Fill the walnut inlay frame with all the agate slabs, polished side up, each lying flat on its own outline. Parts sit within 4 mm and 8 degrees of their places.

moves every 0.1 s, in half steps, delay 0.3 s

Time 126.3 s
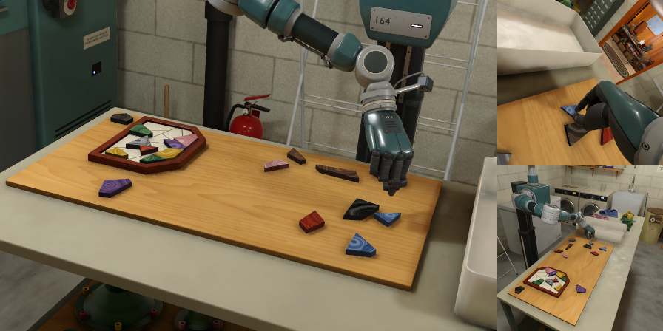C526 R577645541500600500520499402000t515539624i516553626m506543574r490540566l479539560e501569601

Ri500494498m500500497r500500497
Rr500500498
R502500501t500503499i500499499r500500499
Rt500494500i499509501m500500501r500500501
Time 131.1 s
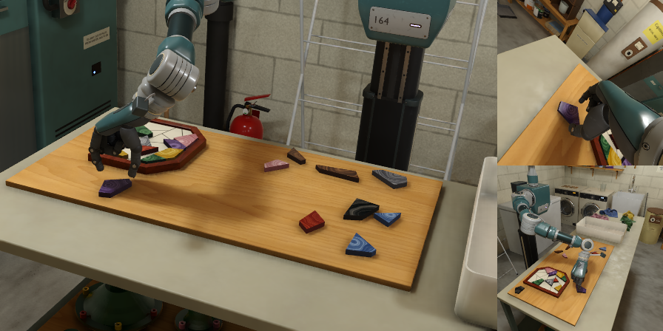C526 R449650550501600501404500529031t515515624i515579625m506543574r490540566l478539560e483577622

R504500501
hold
hold
R502504501500502500500
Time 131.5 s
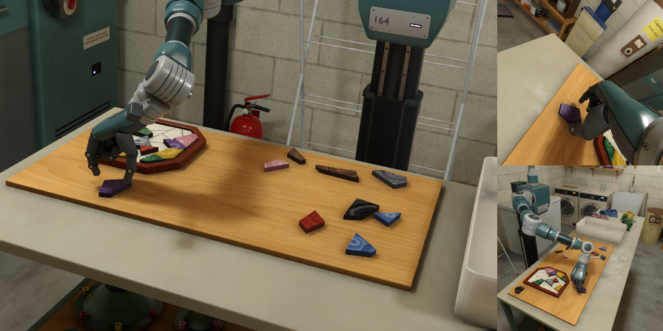C526 R448651550500600500405500530031t515515624i515579625m506543574r490540566l478539560e484577622

R502510501
R502518501
R502520501498500499500t500503500i500497500
R503516499t500505500
R504510501t500506500i500495500m500500497r500500498l501500498
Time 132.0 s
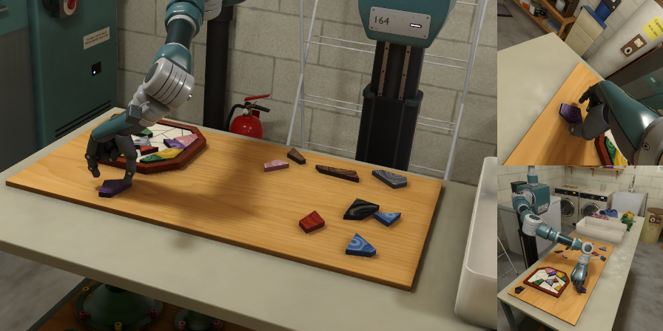C526 R448653550500600500405500531031t515515624i515579625m506543574r490540566l478539560e484579621

R504504501t500501500i500499500m500500501r500500501l501500500
Rm500500501r500500501
Rr500500501
Rt500502500i500497500
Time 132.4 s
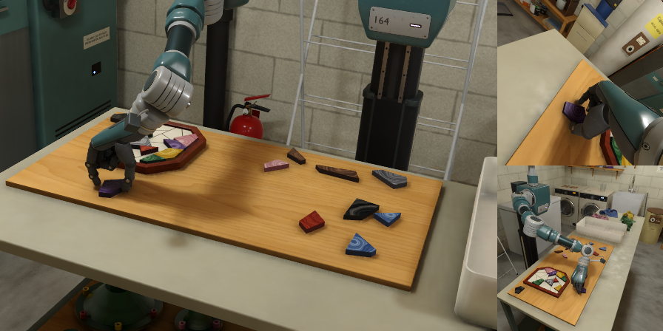C526 R448657550501600500405501531025t515520624i515575625m506543573r490540565l479539559e485580621

Rt500505500i500495500
hold
Rt500505500i500495500
Rt500503499i500496499m500500499
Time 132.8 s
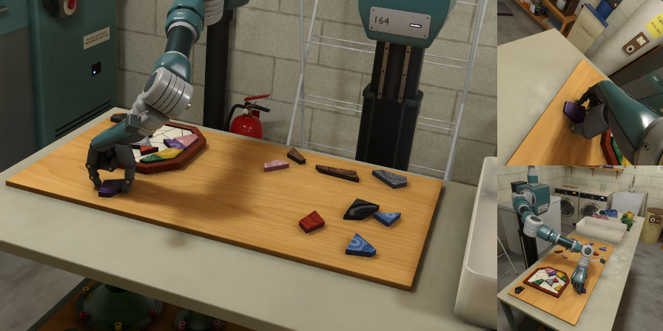C526 R448657550501600500405501531024t515520624i515574625m506543574r490540566l479539560e485580621

Rt500503499i500495499m500500497r500500497l500500498
Rt500505499i500494499
Rm500500497r500500497l500500497
Rm500500497r500501497
hold
Rl500501498
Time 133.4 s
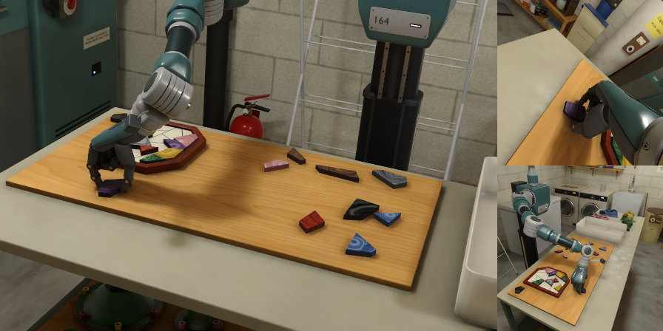C526 R448657550501600500405501531021t515521624i515572625m506543571r490540563l479540557e485580621

hold
R504492501
R503486503
R503474503
R506462508500498500500
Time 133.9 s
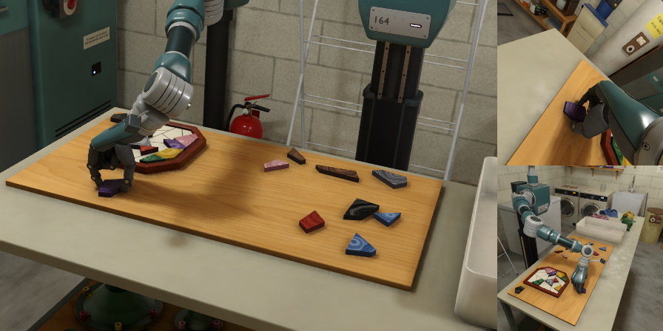C526 R448656550501600500405501531021t515521624i515572625m506543569r490541561l478540555e485580621

R512456527500492500500
R521458556500484500500
R532470587501474498500
R542480609501468498500t500506499m500501499r500500499
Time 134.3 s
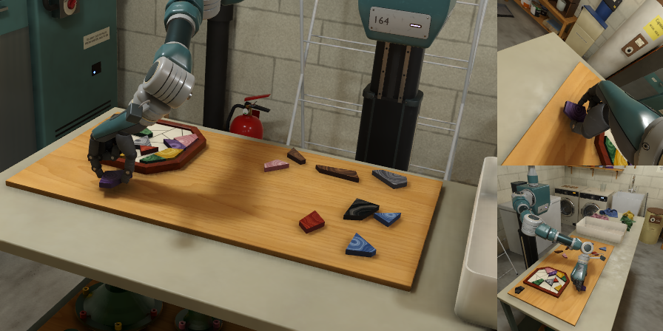C526 R449650552501600499404501528021t515521624i515572625m506543569r490541561l478541555e482576625

R546490621501464498500
R550498627501462498500
R550502627503460499500
R550504627502462501500
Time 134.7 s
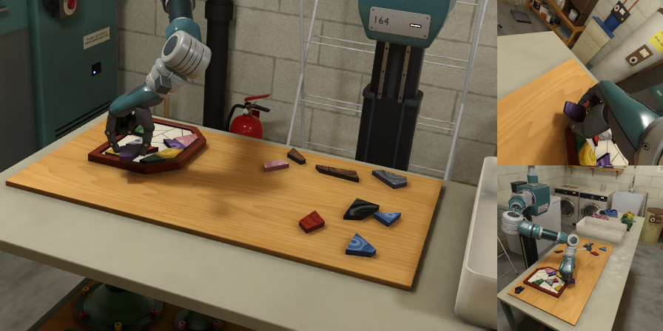C526 R456645573501600499400501507022t515521624i515572625m506544568r490541560l478541555e472571651

R550508622500462500500
R546512615501464498500
R536512588501474498500
R523512556501484498500
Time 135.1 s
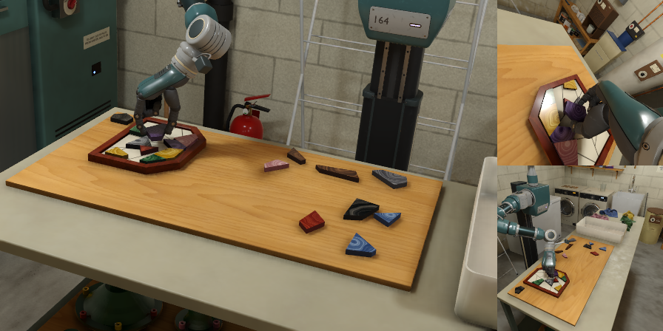C526 R466646599500600500402500479022t514522624i515572625m506544568r490541560l478541555e472570682

R513510525501492498500
R506506508
hold
R502500501
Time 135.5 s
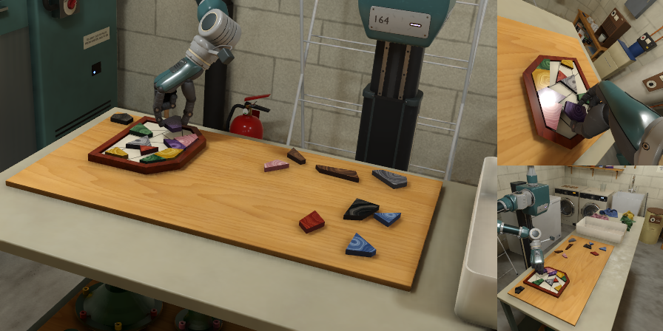C526 R472648613501600500406501465022t514522624i515572625m506544568r490541560l478541555e476570697

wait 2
R502502501501500504500
R502506501
R504510501499500504500
R504512501
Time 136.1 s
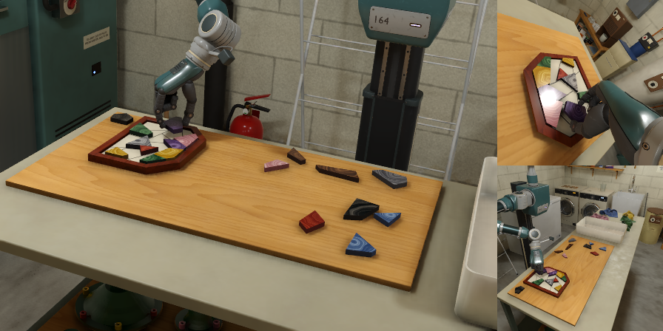C526 R471649613501600500406501465022t514522624i515572625m506544568r490541560l478541555e476570697

R504512501
R502510501
R502508501
R504506501t500504499i501496499
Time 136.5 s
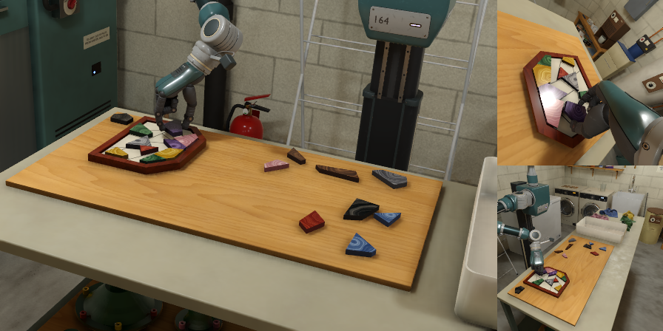C526 R472652613499600500406499465022t514522624i515572625m506544568r490541560l478541555e476570696

Rt500501500i500499500
Rt500499500i500501500
Rt500499500i500501500
Rt500498500i500502500
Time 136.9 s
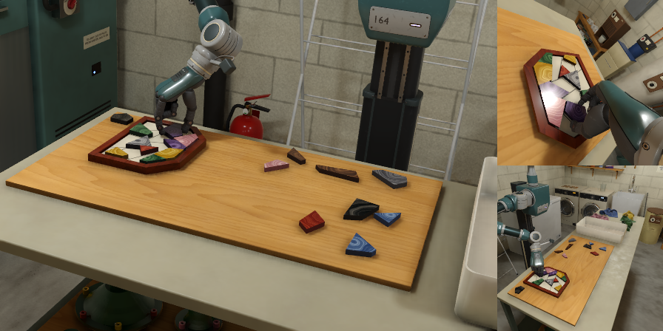C526 R472653613499600500406499465022t514521624i515572625m506544568r490541560l478541555e475570695

Rt500498500i500502500
hold
Rm500500503r500500502l500500502
Rm500499504r500500503
Rt501500500m500499505r500501503
Rr500500502l500500502
Rm500500502r500500502
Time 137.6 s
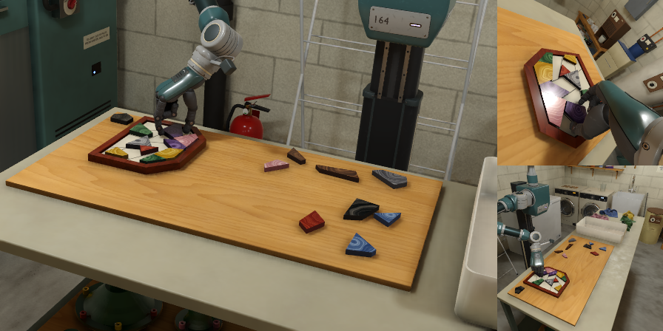C526 R472653613499600500406499465026t514519624i515575626m506544569r490541561l478540556e475570695

Rr500499503
Rr500500502
R502490501r500499501l500499501
R502480501
R504470501m500500501l501499501
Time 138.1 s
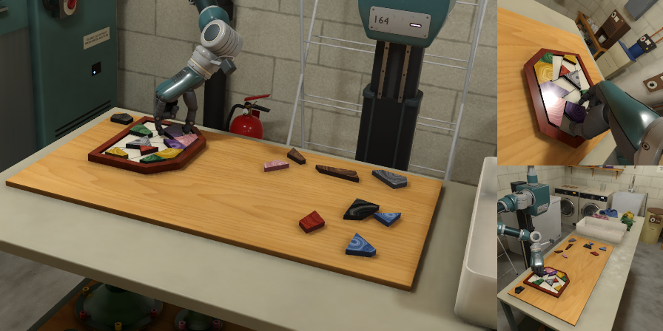C526 R472653613499600500406499465026t515519624i515575626m506543574r490541565l478540558e476570695

R504464501
R502466501
R502472501
R502484501
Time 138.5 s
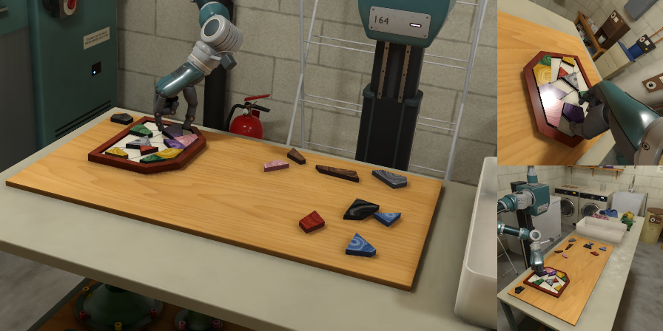C526 R472649613499600500406499465026t515519624i515575626m506543574r490540566l478539559e476570697

hold
hold
R504498501
hold
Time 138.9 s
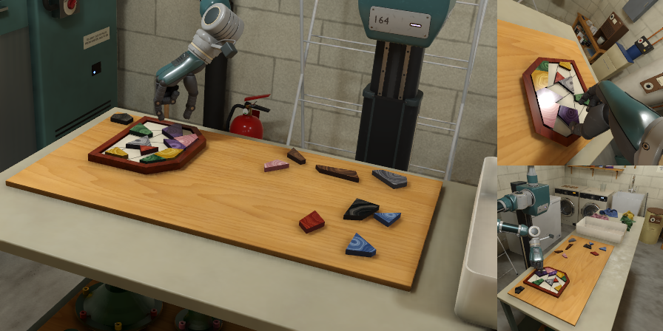C526 R472644613499600500406499465026t515519624i515575626m506543574r490540566l479539559e477569699

Rt500496501i501504501m500500504
Rt500487502i501512502m499504521
Rt500477500i504520500m498525542
Rt500475498i506524498m500549544
Rt500481497i506517498m501557529
Ri505511498
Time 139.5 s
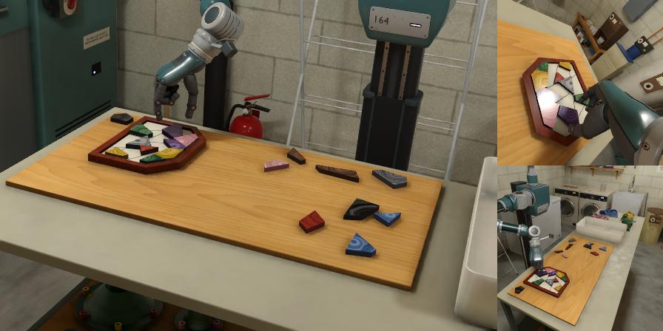C526 R472644613499600500406499465046t515507626i516587627m505547597r490540566l479539559e477569699

Rm501520501
hold
Rt500502501i501498501m500497500
R505498497t500508501i500491501m500490499
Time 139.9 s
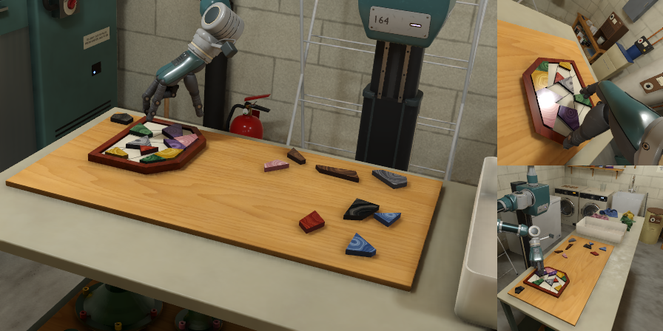C526 R472644613499600500406499465096t515488623i523605624m506603626r490540566l479539559e477569699

R506498494t500511501i500486501m500489499
R516498482t500514501i500488500m500489500
R529500470500498500500i500490499m500487500
R546500450i500489500m500488500
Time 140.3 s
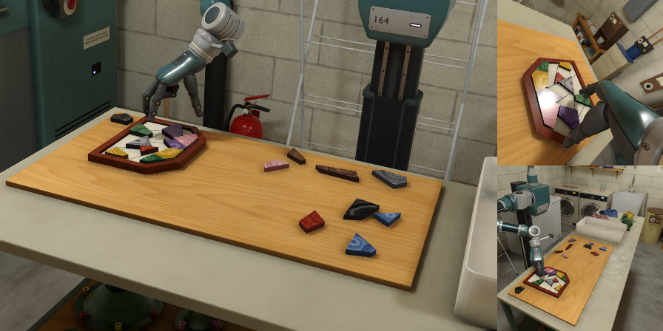C526 R472644612499600500406499465088t515493624i523596626m506596625r490540566l479539559e477569698

R559500431502496501500t500503498i500495500m500495500e473504404
R574500413t500507499i500494500m500496500e475500373
R584498401499496502500t500503500i500497500m500497500e484500358
R591500398500496500500t501516499i500489499m500489498r500501498l500500499e500506348
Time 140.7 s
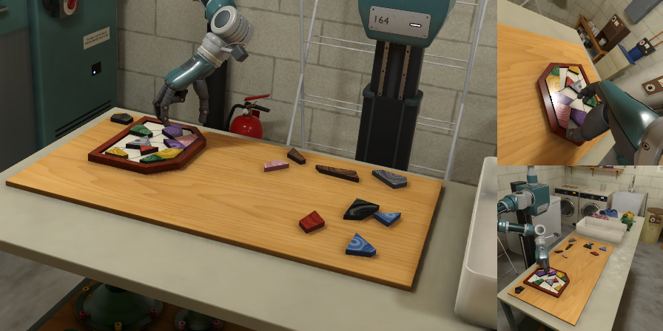C526 R481644603499600500407499464064t515504625i523584625m506583625r490540566l479539559e472571684

R594500396500496500500t500503500i500499500m500499500r500501500l500500501
R593498394498496499500t501512499i500495500m500496500r500500499l500500499
R593498394498494499500t500496500i500505500m500505501r500500501l500500501
R592500396500494500500i500503500
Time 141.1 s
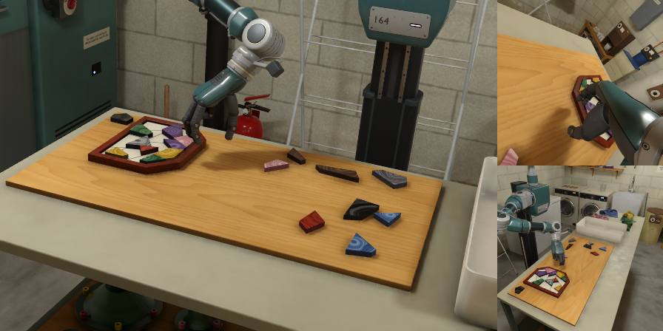C526 R498645581499600501408499461045t515516624i523576625m506576624r490541565l479539559e472572651

R594500395500496500500
R594500395500496500500
R593498394498494499500
R592498396498494499500
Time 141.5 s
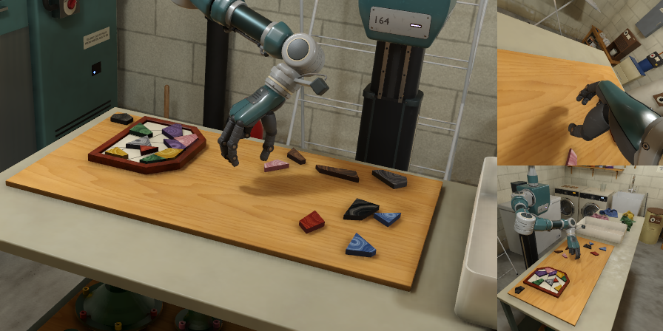C526 R518645558499600501409499458053t515513624i523581625m506581625r490540566l479539560e483575623

R592498396498496499500
R592500396498496499500
R589500397498494499500
R582502405
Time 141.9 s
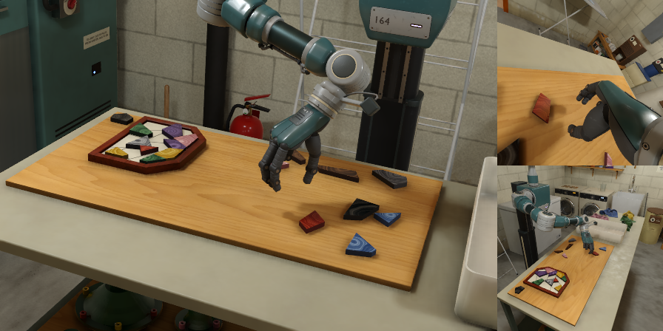C526 R537645535499600501411500455054t515512624i523581625m506581625r490541566l479539560e501577602

R572504417497496501500
R558510433
R542516451497498501500e570530481
R524522472e547534491
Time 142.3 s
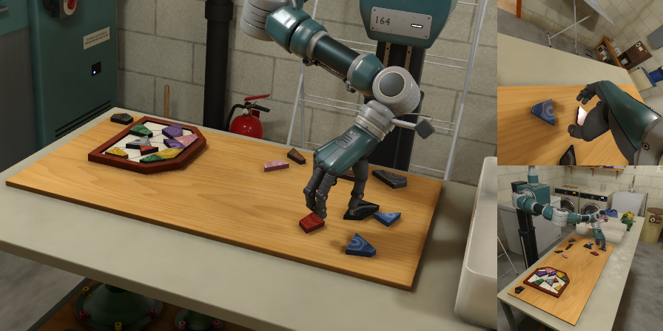C526 R555646515500600501412500452054t515512624i523581625m506581625r490541566l479539560e523579588

R513522487498498499500e527526496
R504514495e513518498
R500508500e506518500
hold
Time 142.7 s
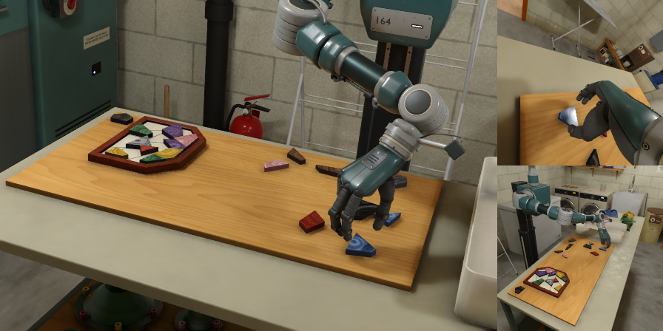C526 R561650507500600500413500451054t515512624i523581625m506581625r490541566l479539560e534584586

R501500503
hold
hold
hold
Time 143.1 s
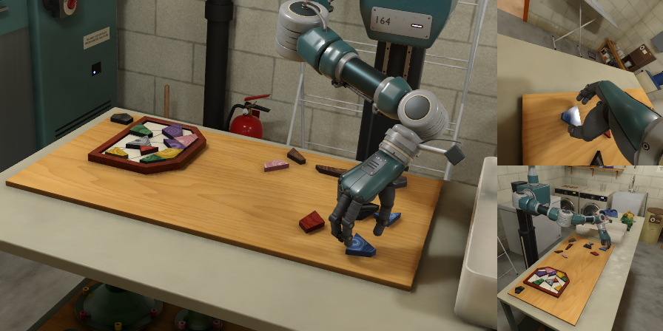C526 R561651507500600500413500451054t515512624i523581625m506581625r490541566l479539560e534586586

hold
R499500502
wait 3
R501504504
R501512504
R501518504
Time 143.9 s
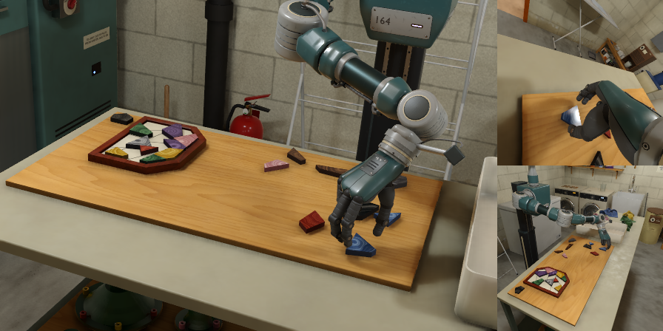C526 R561651507500600500413500451054t515512624i523581625m506581625r490541566l479539560e534586586

R503520505t500504500i500497500m500498500
R503518503500498500500i500498500m500499500
R502512501t500508500i500496500m500497500r500500498l500500498
Rt500501500i500500501m501500500r500499500l501500500
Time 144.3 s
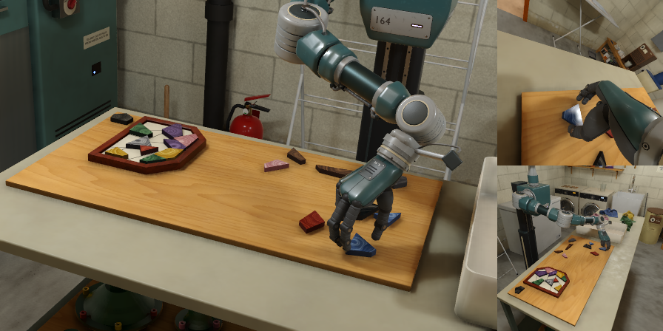C526 R561655507500600500413500451053t515513624i523580625m506581625r490541566l479539560e534588586

R501500503t500504500i500498500m500497500r500500499
Rt500501500i500498500m500498500r500500501l500500501
Rt500504500i500494500m500495500
Rm500495500
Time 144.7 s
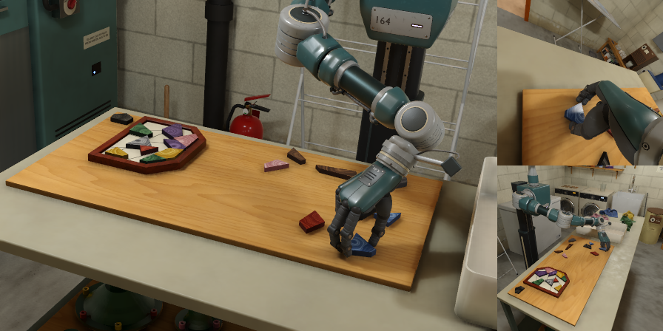C526 R561656507500600500413500450046t515518624i523578626m507579625r490540565l479539559e535589586

Ri500496500m500495500
Ri500499500m500499500
Rt500507499i500498499m500499499r500500499l500500498
Rt501512498i499496499m500498499r500500497l501500497
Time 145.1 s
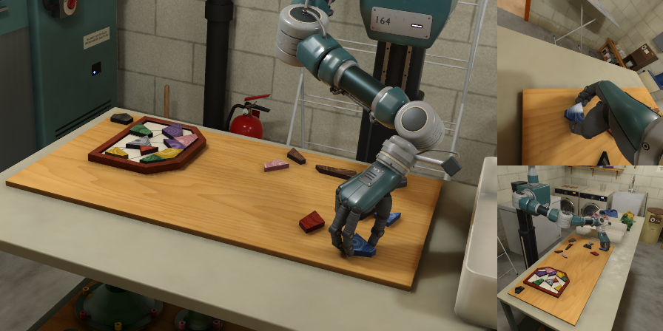C526 R561656507500600500413500450039t515520624i524573626m506574625r490540566l479539560e535589586

Ri499495499m500496499
Rt501511498i499493499m500494499r500500497l501501497
Rr500500497
Rl500500498
Rr500500497l500500498
hold
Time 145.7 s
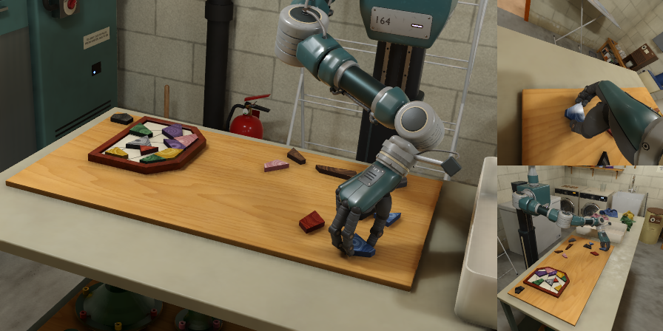C526 R561656507500600500413500450036t515522624i524573625m506574625r490540562l479540555e535589587

Rt500509498i499495499r500500497l500501498
R501494503t500508499i499496499m500496499l500501498
R501486503t500507499m500497499r499501498
R501474503t500506499i499497499l500501499
R501462503500502500500t501506499r499502500
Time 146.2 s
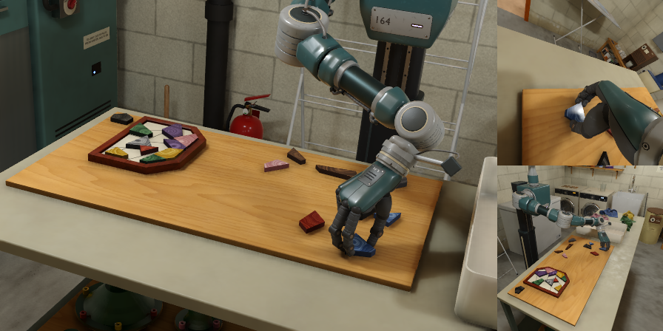C526 R561656507500600500413500450037t515522624i524572625m506574625r491540558l479541553e535589586

R496456507500504500500t501505499i500497500m500498500l500500501
R489460515500508500500r500501501
R475470530503516499500t500505499i500497500r500500501
R460480544503526499500r500500501l501499501
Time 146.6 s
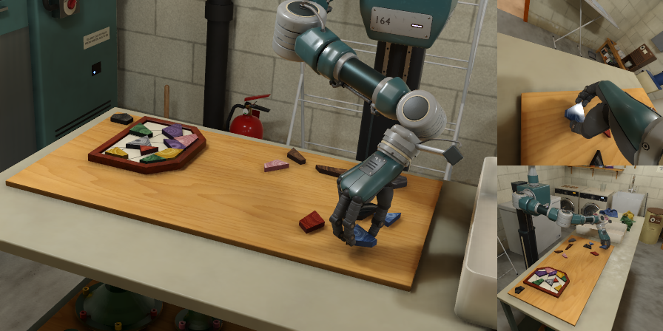C526 R560649508500600500413500452037t515521624i524573625m506574625r490542557l478542552e532585586

R442490559504536501500m501498499r500500501
R431496574504544501500r500500501
R418500587504552501500l500500501e435500529
R411500595506558502500e433474530
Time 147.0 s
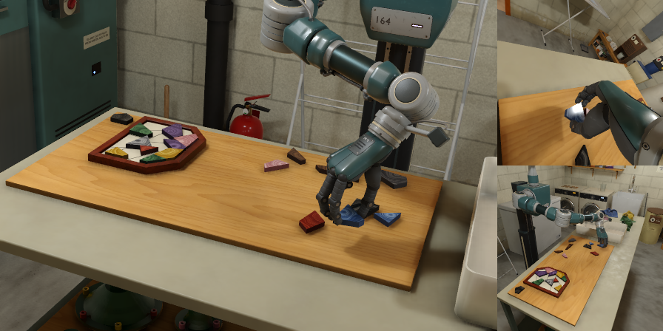C526 R552645516500600501405501468037t515521624i524573625m506574625r490542559l479541553e524583589

R408500598508560503500e435452531
R408498598508560503500e439436532
R406500597507560504500e441432537
R406498597507560504500
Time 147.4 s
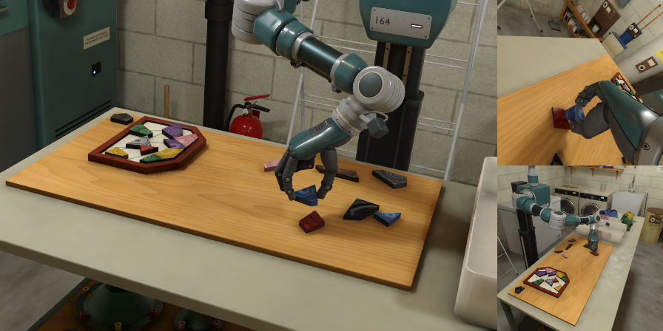C526 R533645535500600504400500507037t515521624i524573625m506574625r490542559l478541554e510578596

R406498599507560504500
R406500599507560504500
R407500600506560506500
R410498599506560508500
